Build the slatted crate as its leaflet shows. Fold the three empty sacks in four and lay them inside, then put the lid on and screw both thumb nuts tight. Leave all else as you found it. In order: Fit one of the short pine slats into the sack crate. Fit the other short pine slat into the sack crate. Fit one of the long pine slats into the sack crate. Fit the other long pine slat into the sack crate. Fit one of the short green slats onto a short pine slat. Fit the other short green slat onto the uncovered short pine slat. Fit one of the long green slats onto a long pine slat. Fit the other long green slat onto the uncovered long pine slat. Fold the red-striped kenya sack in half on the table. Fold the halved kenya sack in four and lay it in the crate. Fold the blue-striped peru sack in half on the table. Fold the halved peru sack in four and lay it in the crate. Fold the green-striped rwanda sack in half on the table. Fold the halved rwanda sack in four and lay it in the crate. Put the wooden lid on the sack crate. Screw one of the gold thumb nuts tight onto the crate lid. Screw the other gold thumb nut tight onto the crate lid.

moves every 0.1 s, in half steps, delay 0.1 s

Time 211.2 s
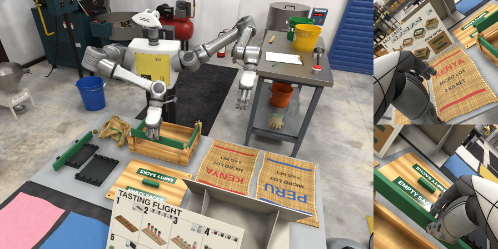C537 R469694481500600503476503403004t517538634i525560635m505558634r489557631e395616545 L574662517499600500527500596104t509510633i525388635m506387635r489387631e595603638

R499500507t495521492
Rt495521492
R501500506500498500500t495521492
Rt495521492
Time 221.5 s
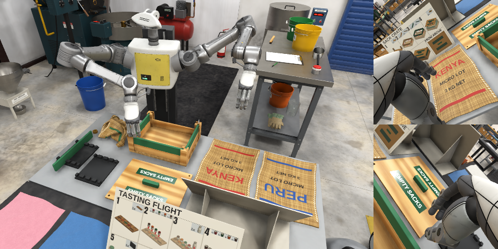C537 R444689483502600501513501401022t515531634i525570636m507569635r489570632e363614552 L574662517499600500527500596104t509510633i525388635m506387635r489387631e595602638

R411496510502466501500
R410496511499466502500
R410496511499466502500
R411496510502464501500
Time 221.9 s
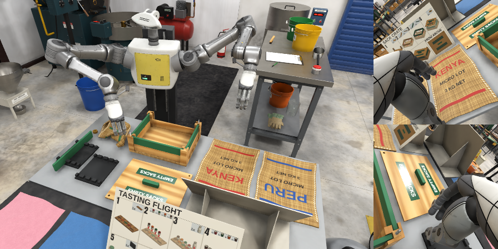C537 R425687485501600500538500407022t515531634i525570636m507569635r489570632e343615563 L574662517499600500527500596104t509510633i525388635m506387635r489387631e595603638

R411496510502464501500
R411496510500466503500
R414500509499466502500
R415506508499466502500
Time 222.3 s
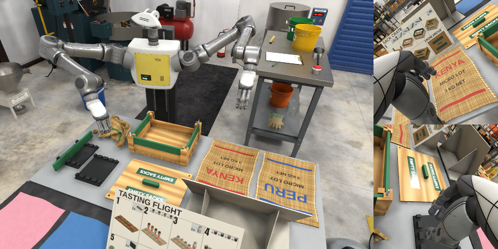C537 R408686486501600501558500418022t515531634i525570636m507569635r489570632e330615575 L574662517499600500527500596104t509510633i525388635m506387635r489387631e595603638

R418514505499466502500e496546482
R419520503499466502500e501554473
R422522503498464499500e503568464
R424524507500464500500e507574458
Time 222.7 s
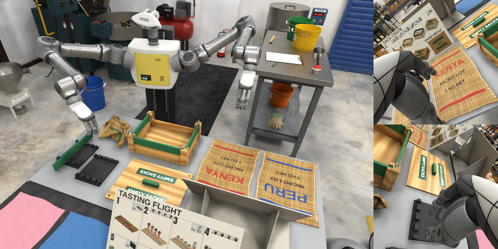C537 R390689486501600499576499435022t515531634i525570636m507569635r489570632e322619582 L574662517499600500527500596104t509510633i525388635m506387635r489387631e595603638

R426528511500464500500e512576451
R430530512500464500500e519576446
R437538512500468500500e525570441
R449550511499474502500e531568438
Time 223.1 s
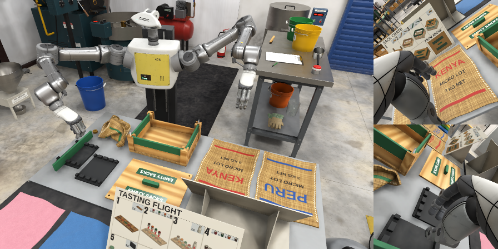C537 R370695487504600499591496458022t515531634i525570636m507569635r489570632e318628585 L574662517499600500527500596104t509510633i525388635m506387635r489387631e595602638

R465556509499484502500e533564437
R481558511
R497552510
R510546510
